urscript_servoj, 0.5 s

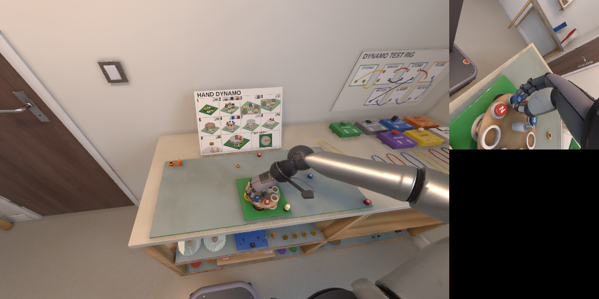R joints 151 67 22 122 -42 -51 -69, 376 -159 67, 2 1 -100, 0 100 1, 14, tips 13 26 105, 20 52 105, 5 52 106, -8 36 49. Torso joints 666. Base. Camera 132 -12 544, 72 -9 -69, -13 -99 0
servoj([2.6310, 1.1728, 0.3766, 2.1248, -0.7296, -0.8891, -1.1961])
rq_move(212)
set_thumb([0.013, 0.026, 0.105])
set_index([0.020, 0.052, 0.105])
set_middle([0.005, 0.052, 0.106])
set_ring([-0.008, 0.036, 0.049])
set_torso([0.666])
set_base([0.000, 0.000, 0.0000])

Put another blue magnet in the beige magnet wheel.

servoj([2.6412, 1.2183, 0.3474, 2.1498, -0.7685, -0.8514, -1.2167])
rq_move(211)
set_thumb([0.013, 0.025, 0.105])
set_index([0.020, 0.053, 0.105])
set_middle([0.005, 0.052, 0.105])
set_base([0.000, 0.000, 0.0002])
